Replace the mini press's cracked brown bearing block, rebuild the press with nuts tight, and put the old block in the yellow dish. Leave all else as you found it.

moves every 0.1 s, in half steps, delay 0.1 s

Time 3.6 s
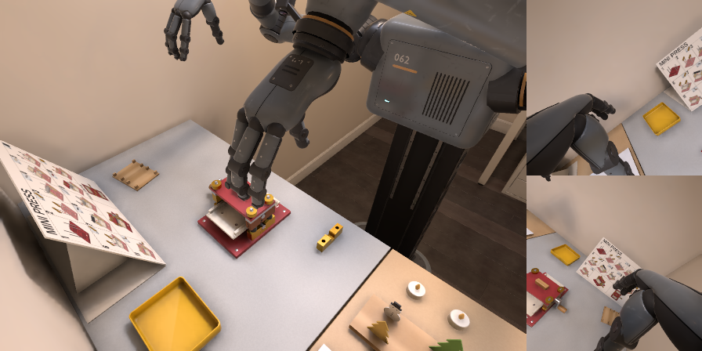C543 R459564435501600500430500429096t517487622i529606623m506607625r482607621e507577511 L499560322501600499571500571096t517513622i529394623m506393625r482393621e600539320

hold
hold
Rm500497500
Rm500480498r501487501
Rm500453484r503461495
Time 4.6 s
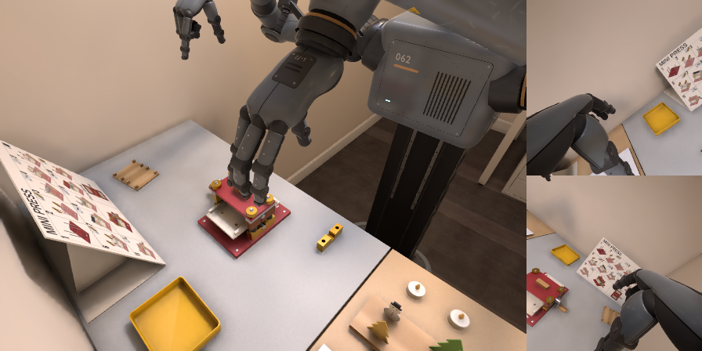C543 R460564435500600500430500429071t517487622i529605624m506544577r487540569e507577511 L499560322501600499571500571096t517513622i529394623m506393625r482393621e600539320

Rt500501500i500497501m500500498 L502500500t500499500i500501500m500501500r500501500
R502510500t500506502i499489502r500500499 L517512493t500494502i499506501m500507500r501507500
R500526500t500512502i498484501 L540528484t500489502i499511501m500512500r501512500
R502554498t500514501i499487500 L563542474t500486501i499514501m500512500r501512500
R503582493t500511500i499490500 L576550466t500488500i499512500m500512500r501512500
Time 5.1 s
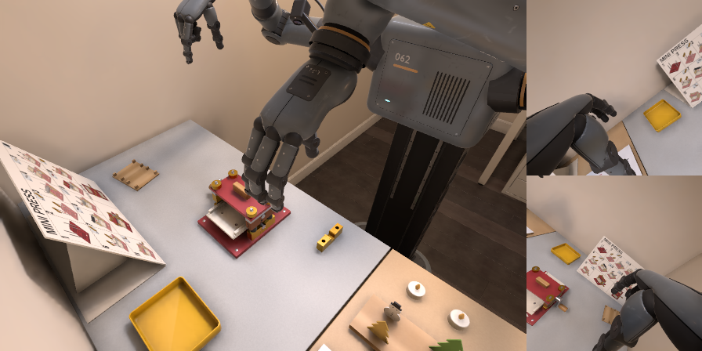C543 R460570435500600500430500429052t517499624i527589625m506544575r487540567e508582512 L507566319500600499571500571080t517502624i528406625m506404625r483404621e608542315

R503600493500502500500t500509499i499489500 L582554466t500491499i499510500m500512500r501511500
R503606493t500511500i500494500 L580554468t500496500i500504500m500505500r500505500
R502610490500504500500t500511500i500496500 L578554470502500500500t500498500r500504500
R502610486500506500500t500504500i500496500e539534516 L576554468t500485500i500507500m500503500
R505608477500508502500t500502500e532522513 L578556466t500497500i500502500m500503500
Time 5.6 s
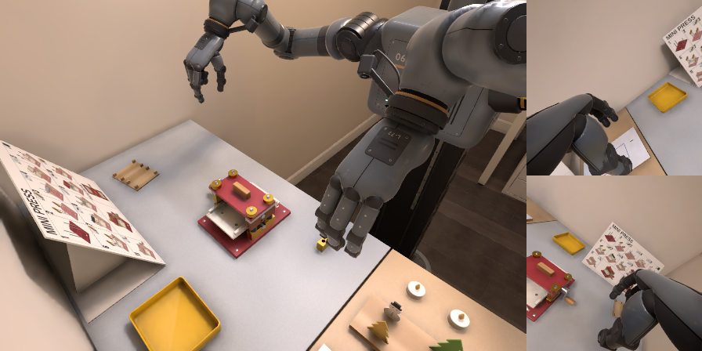C543 R460599432501600500427501431032t517513624i526579625m506544575r487540567e518596516 L529581311500600500571500571059t517490624i527416625m506414625r484415621e632549309

R505604467500510502500t500501500e522514509 L580556466t500487499i499508499m500506499
R505598453500514502500t500503500 L580554468t500505500i500498500m500501500
R507588436500520500500t500504499i500494499 L576554468m500499500
R510564416498526500500t500501500i500501500 L568550470
R509540400498532500500i500502500 L559542473
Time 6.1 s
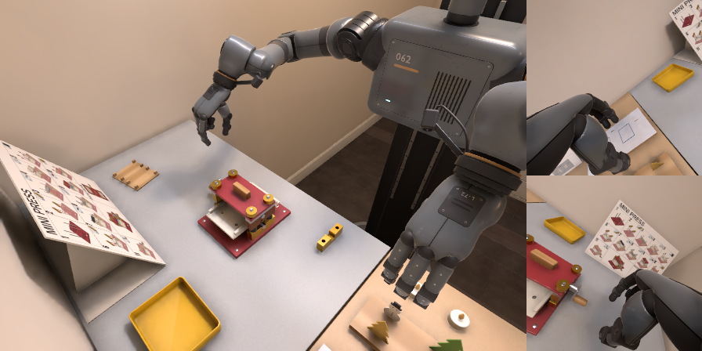C543 R462624418501600500417501444027t517516623i526574625m506544575r487540567e515596514 L549595302500600500571500571057t517490624i527417625m506416624r484415621e656552312

R510516391500536502500 L538528484
R508500390500536502500 L515512494
R508494404498530502500t500501500 L502502498
R507498424498524500500 L498500498500500500500
R507498454498514500500 L500498502
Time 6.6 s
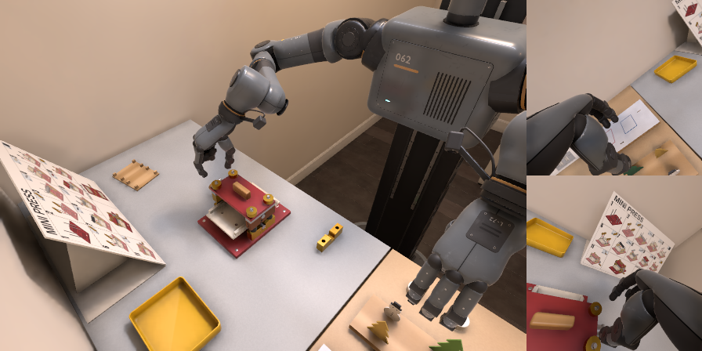C543 R463625392500600500404500471029t517515624i526577625m506544575r487540567e496598488 L554599300500600500571500571058t517490624i527416625m506416624r484415621e661552314

hold
R502500500500500500500
R500500502
Rt500501500i500499500
R496512503500500500500t500505500i500495500
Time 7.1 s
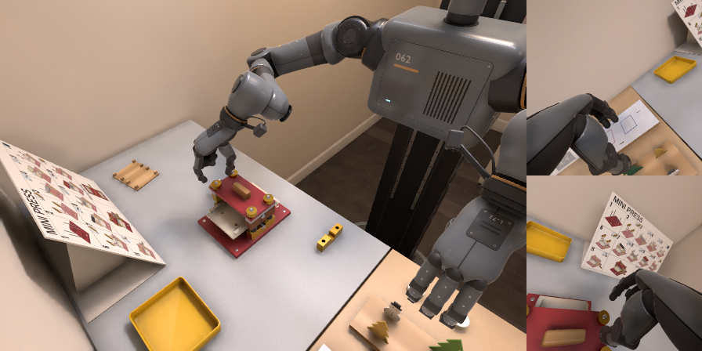C543 R464625390500600500404500473029t517516624i526577625m506544575r487540567e495599485 L554599300500600500571500570058t517490624i527416625m506416624r484415621e661552314

R493530507
R493538507t500505500i500495500
R497536505t500504500i500495500
R500524502t500504500i500495500
R500510500t500504500i500495500
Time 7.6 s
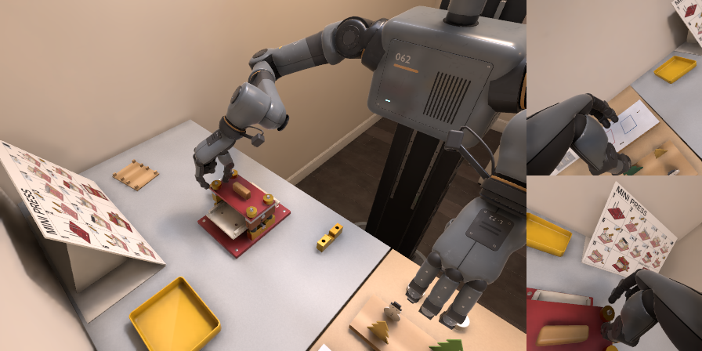C543 R463633391500600500404500473018t517523624i526569625m506544575r487540567e497602487 L554599300500600500571500571058t517490624i527416625m506416624r484415621e661552314

Rt500504500i500495500
Rt500505500i500495500
Rt500505500i500495500
Rt500505500i500499500
Rt500507498i499492498
Rt502519494i499481493m500500497r500500497
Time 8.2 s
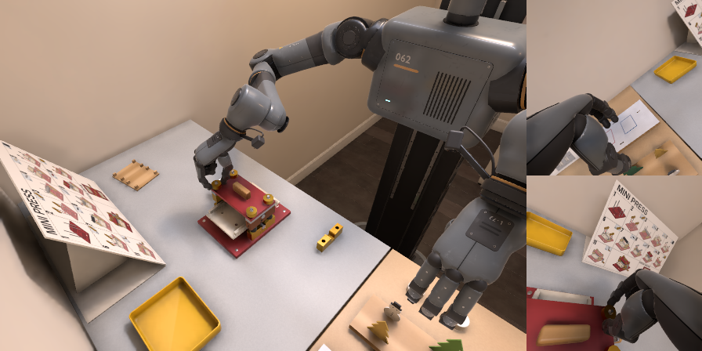C543 R463633391500600500404500473011t517527624i525564625m506544575r487540567e497602487 L554599300500600500571500571058t517490624i527416625m506416624r484415621e661552314

Rt503529488i497471486
Rt504530488i498470485m500500497r500500497
R500500500500482500500t505531488i498469485m500500497r500500497
R498500500500456500500m500500497r500500497
R498500502500442500500t508530488m500500497r500500497
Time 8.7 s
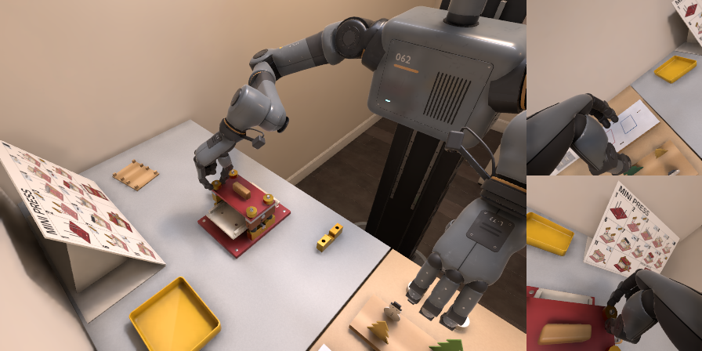C543 R463634390500600500407500464007t513530623i525561624m506544570r487540562e498600490 L554599300500600500571500571058t517490624i527416625m506416624r484415621e661552314

R498500502500438500500m500500497r500500497
R498500500500436500500
R496500501500438500500t509530488m500500497r500501498
R496500501500438500500
R496500501500438500500m500500497r500501498
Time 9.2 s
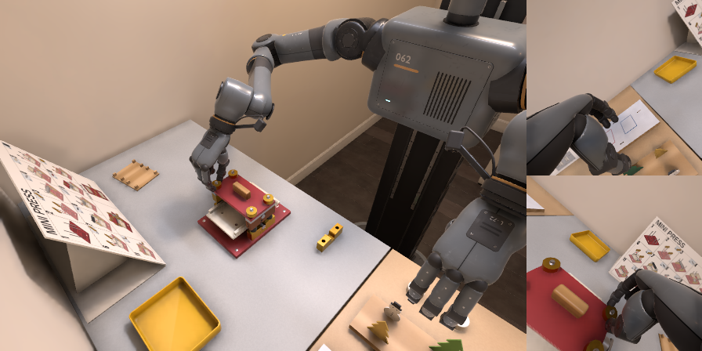C543 R463633390500600500441500419007t514530623i525561625m506544566r487541558e499591498 L555599300500600500571500571058t517490624i527416625m506416624r484415621e661552314

R498502500500438500500
R498502500502438500500
R498502500502436500500t509531488m500501499r500502499
R498502500500438500500
R498502500500456500500
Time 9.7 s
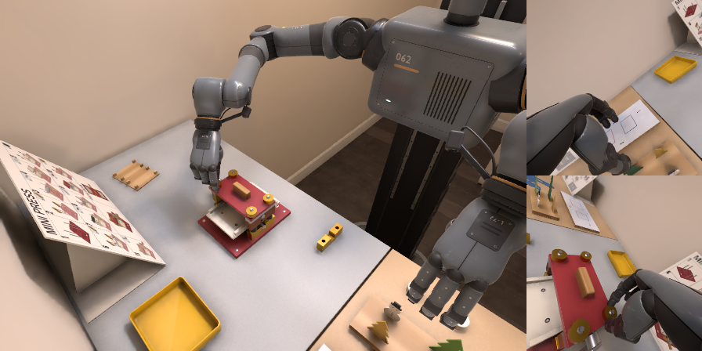C543 R463633389500600500495500400007t514530623i525562625m506545563r486543556e496587495 L555599300500600500571500571058t517490624i527416625m506416624r484415621e661552314

R498502500500480500500
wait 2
Rt506521493i498479491
R498502500t501505499i499495499
Rt500499500i500501500 L500500500
Rt500499500i500501500 L498500500
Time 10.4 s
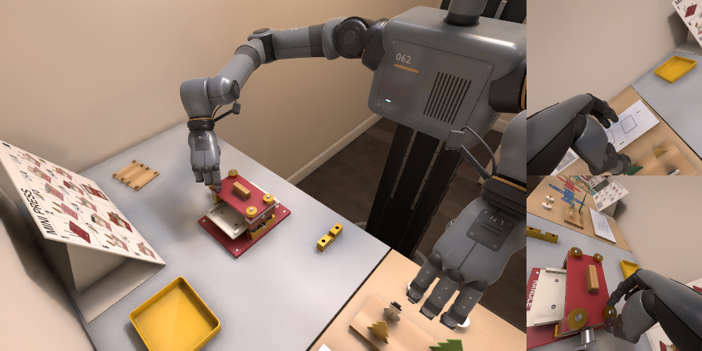C543 R463633389500600500509500400009t515528623i525563625m506545563r486543556e496588494 L555599300500600500571500571058t517490624i527416625m506416624r484415621e661552314

Rt500499500i500502500
Rt500498500i500502500
Rt501493500i501507500m500499503r500499503
Rt502491500i501511500m500500506r500498506
Rt502494500i501512500m500500507r500497506
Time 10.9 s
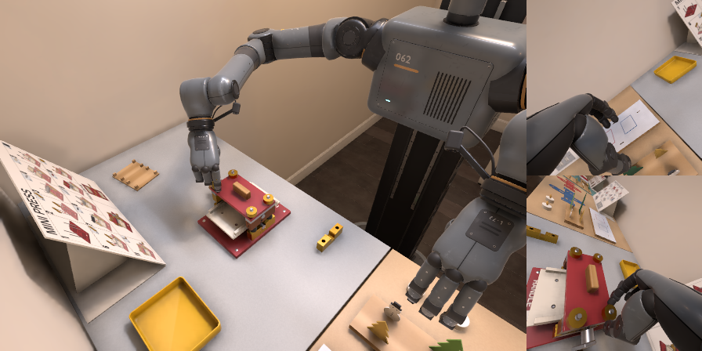C543 R463633389500600500509500400016t515523623i525567625m506545565r487542558e496588494 L554599300500600500571500571058t517490624i527416625m506416624r484415621e661552314

Rt501498500i501510500m500500506r500498506
Rm500499505r500499505 L502500498
Rm500499504
hold
Ri500500501m500500502
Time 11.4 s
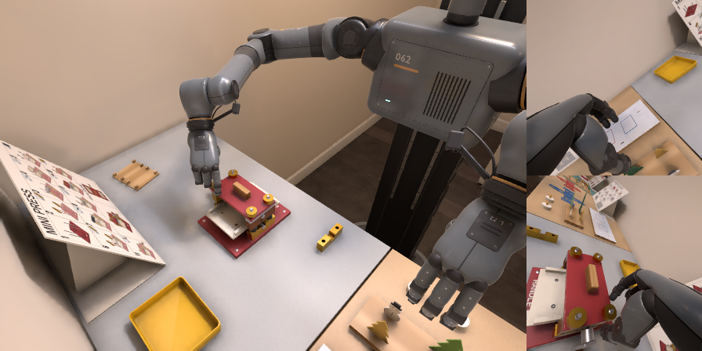C543 R463633389500600500509500400025t516519623i526578624m506544574r487540566e496588494 L555599300500600500571500571058t517490624i527416625m506416624r484415621e661552314

Ri500499500
Ri500499500
Ri500498500
R502502498i500497500 L498500502
R505502491
R504502483i500497500
R489502477502500500500
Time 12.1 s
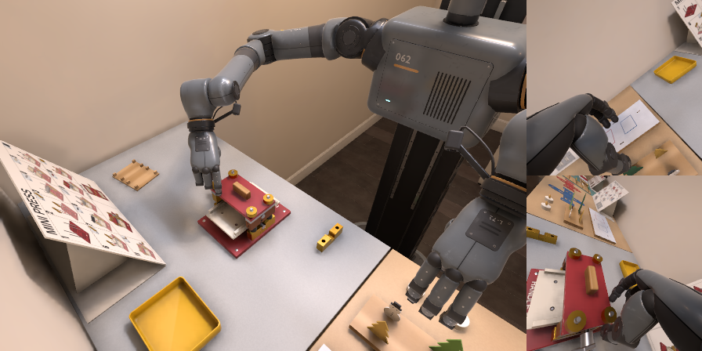C543 R463633387500600499509499400023t516519624i526573624m506544575r487540566e495589492 L554599300500600500571500570058t517490624i527416625m506416624r484415621e661552314

R477502471i500500501
R484498462
R502498459t501505500 L502502498
R523498466t502506500
R537498480t503507500 L504500497
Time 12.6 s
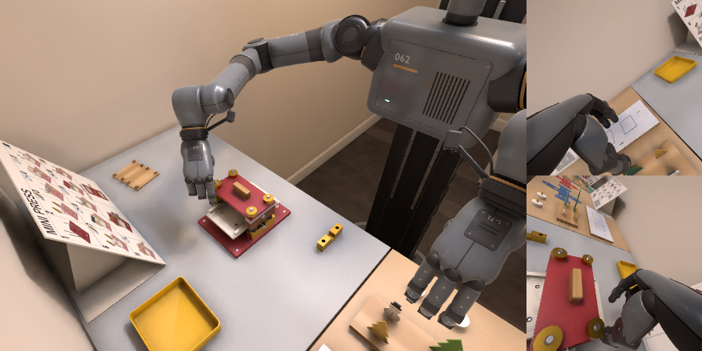C543 R461634380500600501509501400030t512512624i526573625m506544575r487540566e492592484 L554599300500600500571500570058t517490624i527416625m506416624r484415621e661552314

R544498499t506511499
R544496514498500498500t511515500
R536496527t515515500
R525496535t519513500
R505500536t520502501
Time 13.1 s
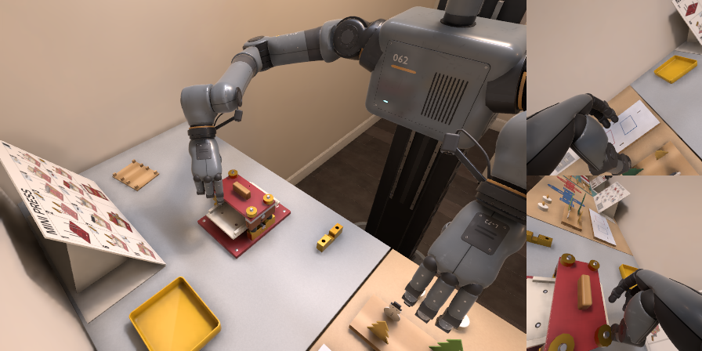C543 R466633382500600499512499401006t510536620i526573625m506544575r487540566e494590490 L554599299501600500571500571058t517490624i527416625m506416624r484415621e661552314

R478502532t515490503 L505494507
R461506512t509485504
R458508492t502479505 L488500504
R468508478t498475505 L490502501
R488508475t493471505
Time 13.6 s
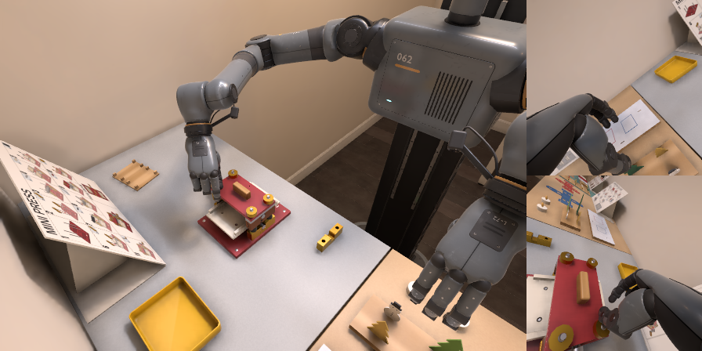C543 R462632381501600499510499400008t533534620i526573625m506544575r487540566e493591486 L555599300500600500571500571058t517490624i527416625m506416624r484415621e661552314

R511508482t491472504
R527508492t489475502
R532510509t491479501 L500498502
R528508526t491483500
R512506541t490485499
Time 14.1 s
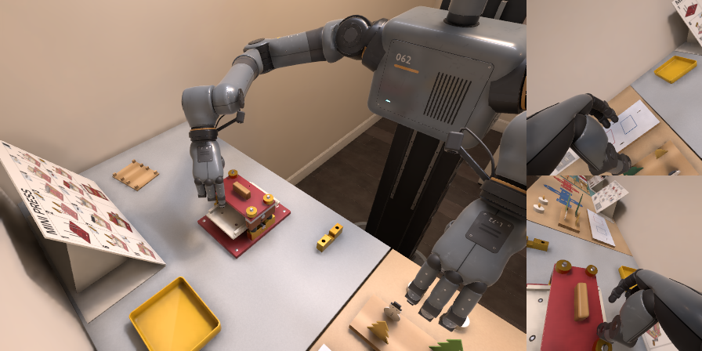C543 R468633379500600500510500400027t522515624i526573625m506544575r487540566e493592487 L554599299500600500571500570058t517490624i527416625m506416624r484415621e661552314

R492502544t490488499
R475502534t492495499 L498498502
R468502517t498505500i500498499 L500500500
R467502495t503513500 L502502498
R472502478t504513500
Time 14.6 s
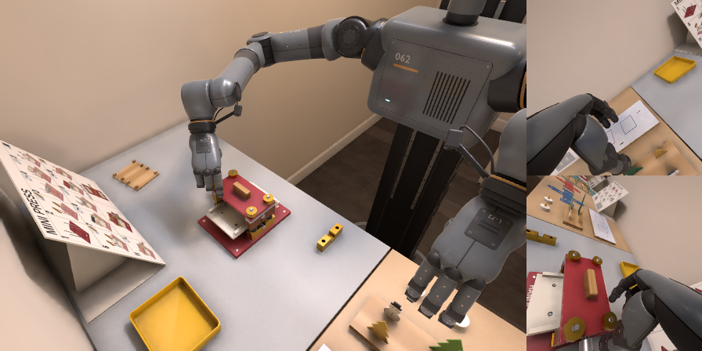C543 R462633386500600499509499400032t513510624i526573625m506544575r487540566e494590490 L554599300500600500571500570058t517490624i527416625m506416624r484415621e661552314

R485500466t503509500
R503498463t502506500
R522498470t503506500
R536498484t504507500
R544498499t507512499
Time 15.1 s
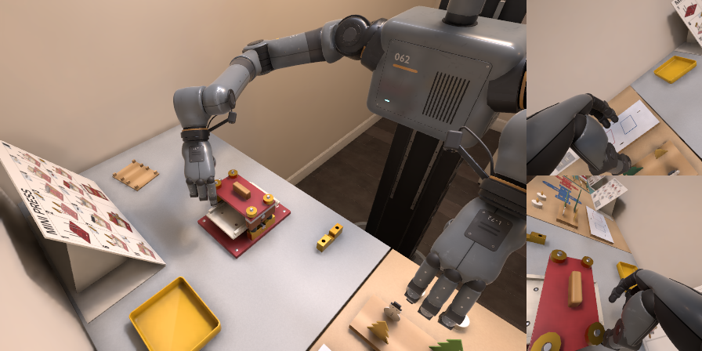C543 R462633379499600500510500400031t508510623i526573625m506544575r487540566e492593484 L554599300500600500571500570058t517490624i527416625m506416624r484415621e661552314

R544496514t512515499
R535498529t514510500
R510500543t511499501
R480502539t506495501 L499498506
R463504522t501494501
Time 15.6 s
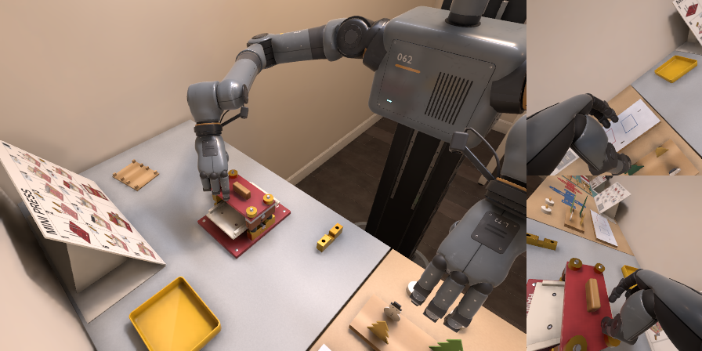C543 R467633385500600500510500401013t525529622i526573625m506544575r487540566e495590491 L555599300500600500571500571058t517490624i527416625m506416624r484415621e662552314

R457504498t497491502
R463504479t491492502
R475502465500500502500t488498500
R496502458t490506499
R521500463t495510499 L499500496
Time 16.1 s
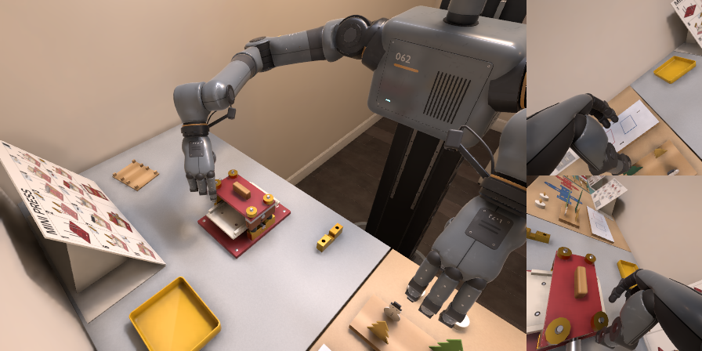C543 R460633382500600500509500400031t516511624i526573625m506544575r487540566e493592485 L554599300500600500571500570058t517490624i527416625m506416624r484415621e661552314

R539496476t499511499
R546496497t503511500 L508498499
R543496514t509514500
R527500532t510505500
R504502542t509497501 L503498504
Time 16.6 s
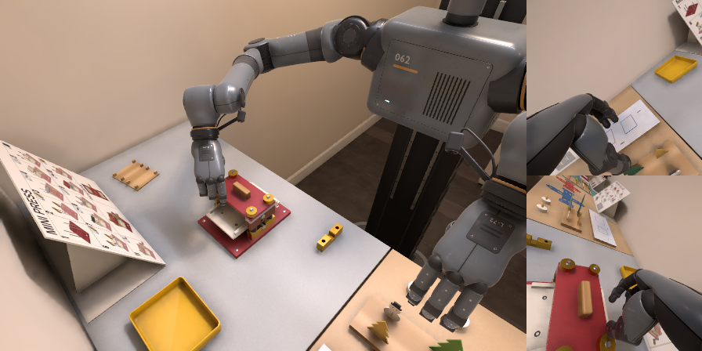C543 R468633381500600500511500401012t515530622i526573625m506544575r487540566e494592488 L555599299500600500571500571058t517490624i527416625m506416624r484415621e662552314

R477502538t506493502e506480523 L495498505
R463504524t502489502
R456504503t497486502
R457504486t494484502 L494502501
R466504473t488484502
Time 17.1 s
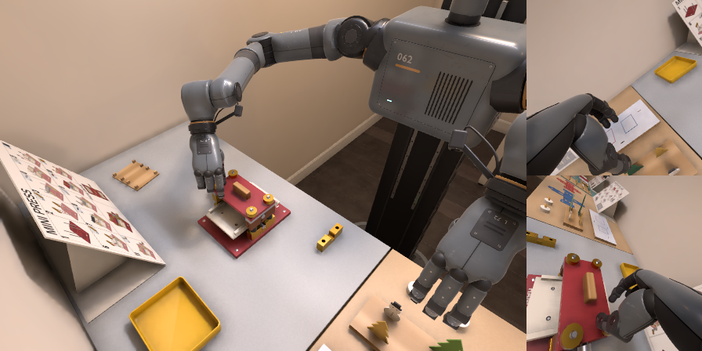C543 R464632384501600500510500400017t534525622i526573625m506544575r487540566e494590489 L556598300500600500571500571058t517490624i527416625m506416624r484415621e661552314

R475504467t483487502 L490502500
R492506471t479492501 L490502500
R508506483t476496501
R516504502t476501500 L494502499
R515504520t479505499
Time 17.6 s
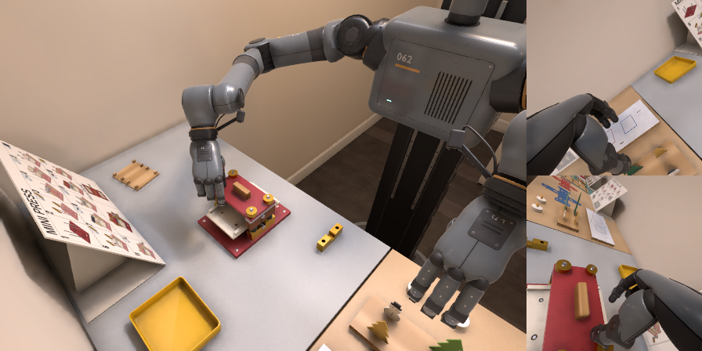C543 R467632379500600501508501400031t524511624i526573625m506544575r487540566e493592486 L555599300500600500571500570058t517490624i527416625m506416624r484415621e661552314

R503504532t482506498
R487504536t484505498 L498500500
R470504531
R456502519
R445502500
